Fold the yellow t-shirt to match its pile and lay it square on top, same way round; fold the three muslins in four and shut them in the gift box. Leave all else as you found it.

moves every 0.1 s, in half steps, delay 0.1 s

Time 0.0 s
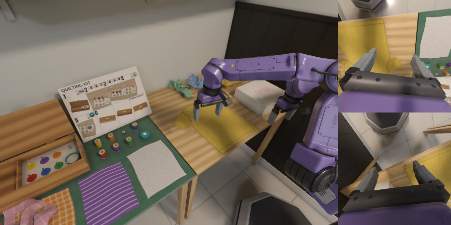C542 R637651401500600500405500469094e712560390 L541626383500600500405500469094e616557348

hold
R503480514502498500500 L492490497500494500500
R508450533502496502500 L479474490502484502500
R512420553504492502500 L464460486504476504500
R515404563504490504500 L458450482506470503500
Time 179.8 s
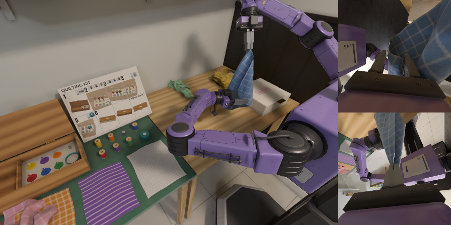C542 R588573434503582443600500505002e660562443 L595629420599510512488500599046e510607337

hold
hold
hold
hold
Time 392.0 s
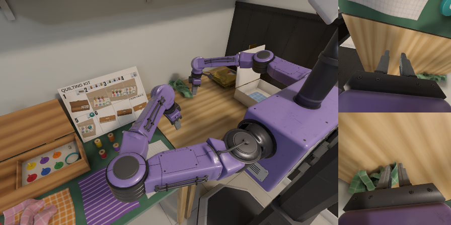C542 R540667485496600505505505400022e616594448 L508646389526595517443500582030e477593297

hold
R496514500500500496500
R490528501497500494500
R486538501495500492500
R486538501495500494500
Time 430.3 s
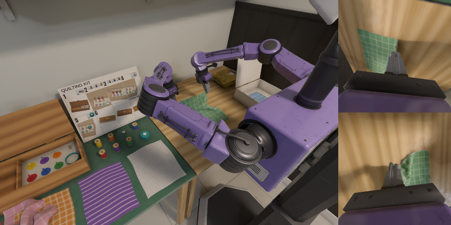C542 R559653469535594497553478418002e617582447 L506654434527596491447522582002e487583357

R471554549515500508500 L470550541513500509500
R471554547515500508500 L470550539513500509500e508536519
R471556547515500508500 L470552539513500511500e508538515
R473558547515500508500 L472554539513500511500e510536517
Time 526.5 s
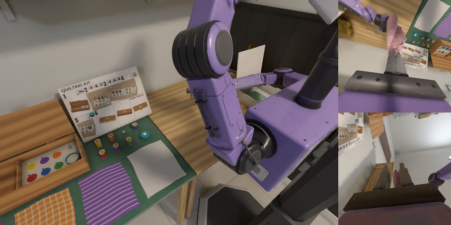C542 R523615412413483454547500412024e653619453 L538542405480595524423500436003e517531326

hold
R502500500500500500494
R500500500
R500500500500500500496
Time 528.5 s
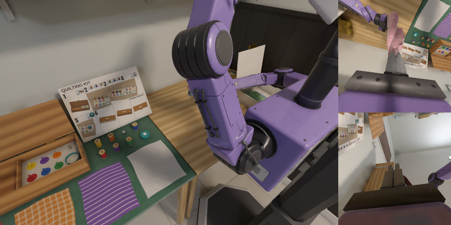C542 R523615413413483454547500412006e654619453 L538542405480595524424500436003e517531326

hold
hold
hold
hold
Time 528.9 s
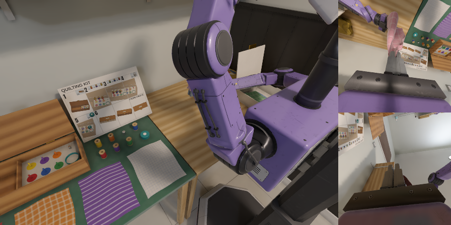C542 R523615413413483454547500412006e654619453 L538542405480595524423500436003e517531326

hold
hold
hold
hold
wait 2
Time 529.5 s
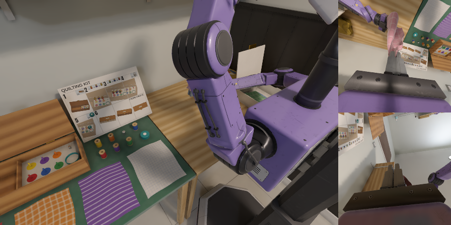C542 R523615413413483454547500412006e654619453 L538542405480595524424500436003e517531326

hold
hold
hold
hold
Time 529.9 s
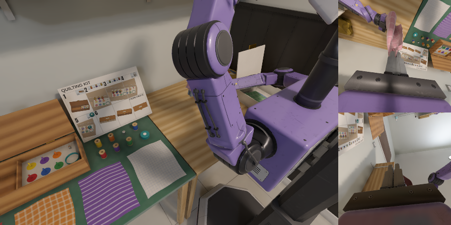C542 R523615413413483454547500412006e654619453 L538542405480595524424500436003e517531326

hold
hold
hold
hold
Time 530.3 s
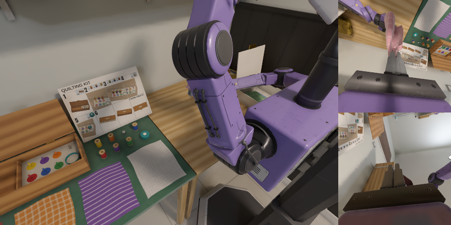C542 R523615413413483454547500412006e654619453 L538542405480595524424500436003e517531326

hold
hold
hold
hold
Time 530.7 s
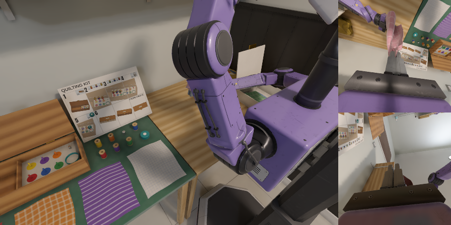C542 R523615413413483454547500412006e654619453 L538542405480595524424500436003e517531326

hold
hold
hold
hold
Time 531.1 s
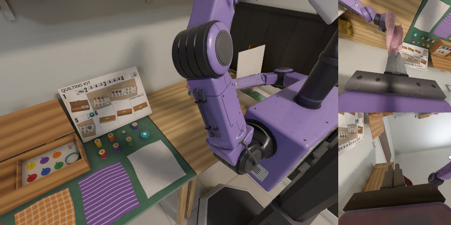C542 R523615413413483454547500412006e654619453 L538542405480595524424500436003e517531326

hold
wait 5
R511486505505498489500 L491506495502510502500
R521474512512498479500 L481512492502518502500
R530460517517498470500 L473520489502526502500e447528490
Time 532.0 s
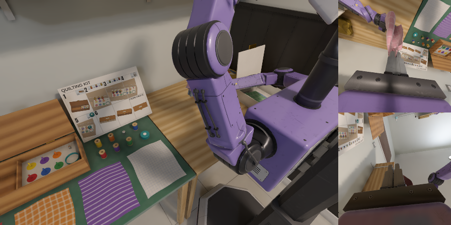C542 R524615413413483454547500412006e654618453 L538543405480595524423500436003e517531325

R532458519519498468500 L471522489502530502500e443532490
R534456518518498466500 L473524491502530502500e441534490
R536456516518498466500 L475526493502530502500e445534490
R538454516518498466500 L479528492504530502500
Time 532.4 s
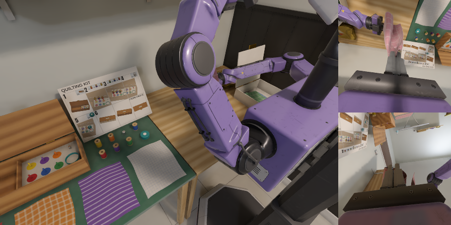C542 R529608416412504452548500412006e660590455 L533546403484594528413500450003e506536323

R538452514518498466500 L479530492504530502500
R538450514518498466500 L481532492504530502500
R540450514520498466500 L481534492504530502500
R540450514520498466500 L481534494504532502500
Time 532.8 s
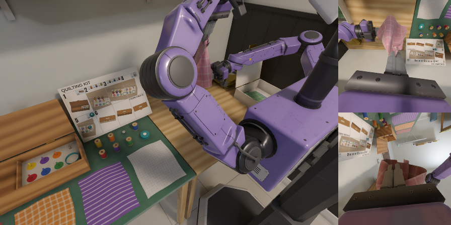C542 R534602418415522452549500413006e663571451 L530550402487594533407500463003e500541322

R540450514520500466500 L481532494504532502500
R539452512518500466500 L481532494504532502500
R539452512520498466500 L481532494506530499500
R538452514520498466500 L481530494506530499500e459550490
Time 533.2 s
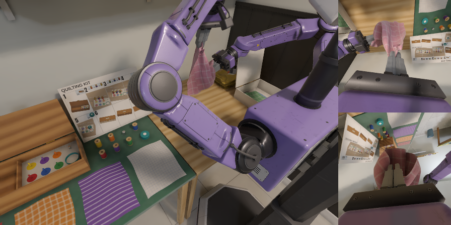C542 R541594420421542455549500413006e666551439 L527556401492593536402500480003e493547320

R537454512520498466500 L481530496506530499500
R537454512520498464500 L481530496506532499500
R539456512522498463500e492456443 L481530496506532501500
R539456512522498463500e491468457 L483528494508532499500
